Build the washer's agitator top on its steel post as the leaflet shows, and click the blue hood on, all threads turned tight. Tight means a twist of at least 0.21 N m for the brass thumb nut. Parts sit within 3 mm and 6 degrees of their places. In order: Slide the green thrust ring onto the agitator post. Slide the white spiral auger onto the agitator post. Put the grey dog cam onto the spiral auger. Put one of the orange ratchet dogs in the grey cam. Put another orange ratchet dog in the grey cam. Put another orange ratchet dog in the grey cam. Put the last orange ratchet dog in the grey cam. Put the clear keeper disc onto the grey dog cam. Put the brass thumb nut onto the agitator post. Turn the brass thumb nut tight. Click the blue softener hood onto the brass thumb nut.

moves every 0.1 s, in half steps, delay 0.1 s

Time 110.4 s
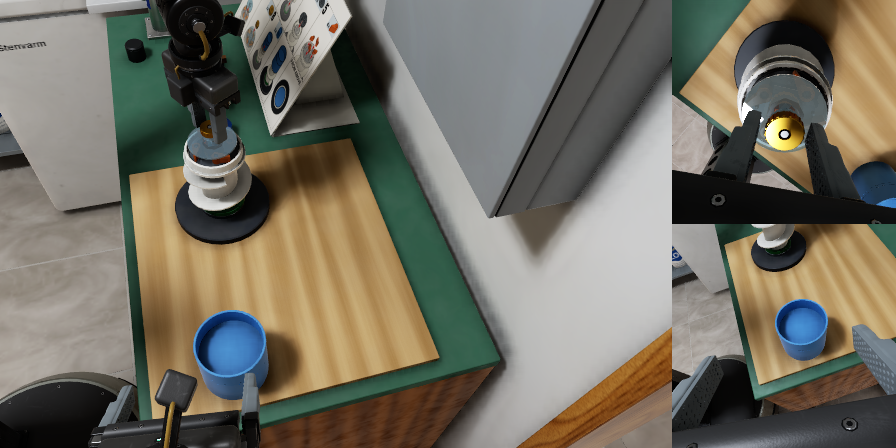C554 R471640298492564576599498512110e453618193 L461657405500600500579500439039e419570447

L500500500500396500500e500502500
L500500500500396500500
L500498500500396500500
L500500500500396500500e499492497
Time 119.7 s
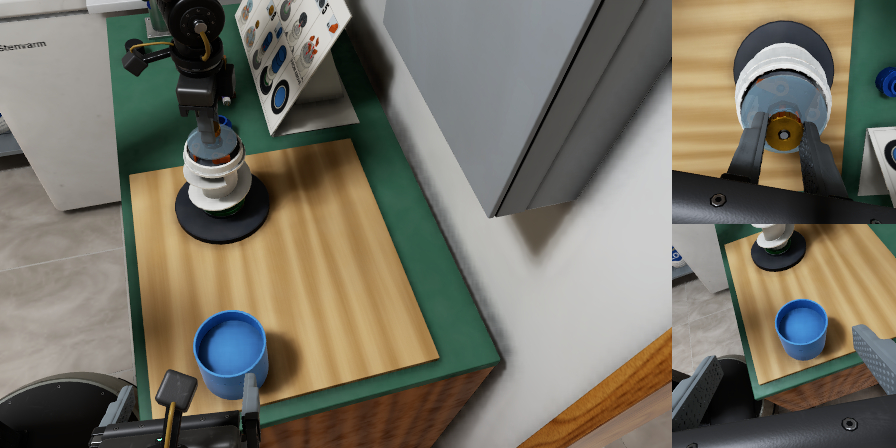C554 R471640298492564576599498512110e453618193 L461658405500600500502500600027e419571447

L500500500500522500500
L500500500500564500500
L500500500500594500500e497492497
L500500500500604500500
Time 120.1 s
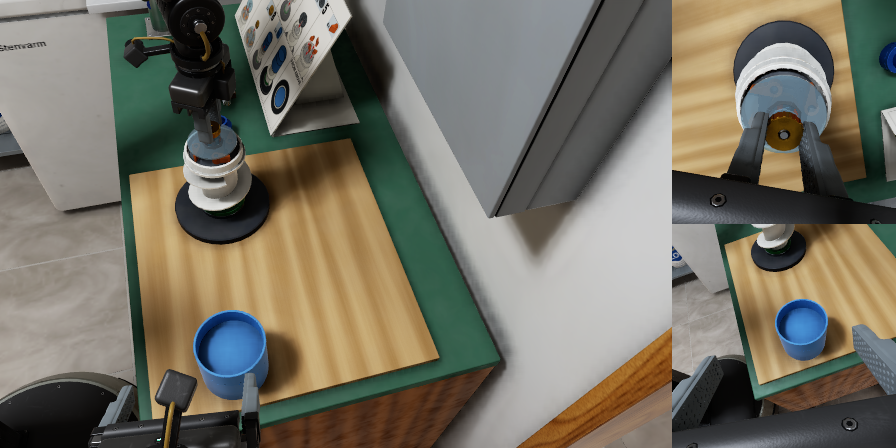C554 R471640298492564576599498512110e453618193 L461658406500600500533500594027e419571447

L498500499500604500500
L498500499500604500500e499492497
L500500500500604500500
L500500500500604500500
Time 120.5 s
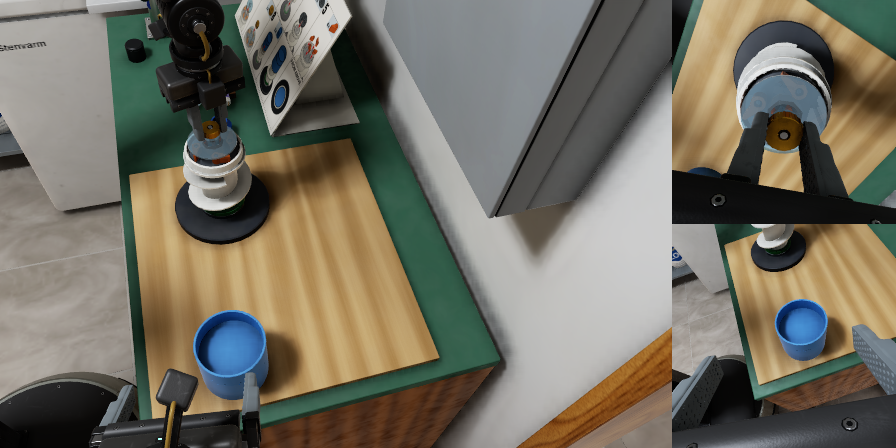C554 R471640299492564576599498512110e453618193 L461658405500600500589500545027e419569446

L500500500500606500500e497492497
L500500500500606500500
L500500500500606500500
L500500500500604500500e498492495
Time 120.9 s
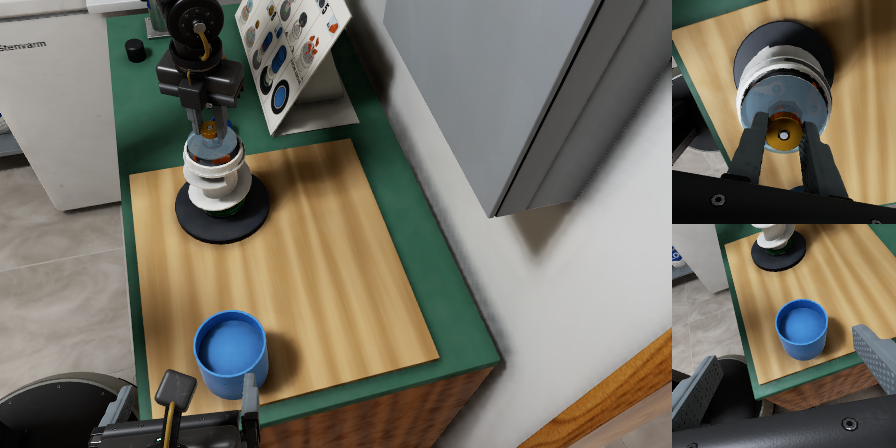C554 R471640298492564576599498512110e453618193 L461658405500600500595500469027e419568446

L500500500500604500500
L500500500500604500500
L500500500500604500500
L500500500502606501500e503506503
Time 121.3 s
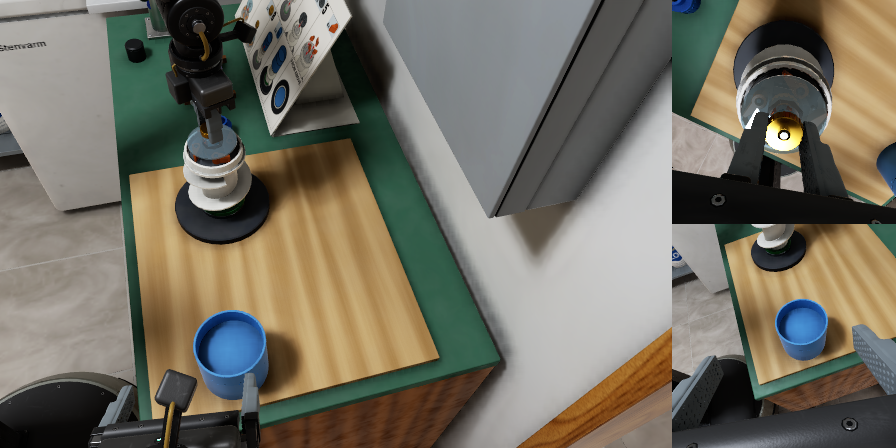C554 R471640298492565576599498512110e453618193 L461658405500600500546500411027e418567445

L500500500502606501500
L500500500500604500500
L500500500500604500500
L500500500502604501500
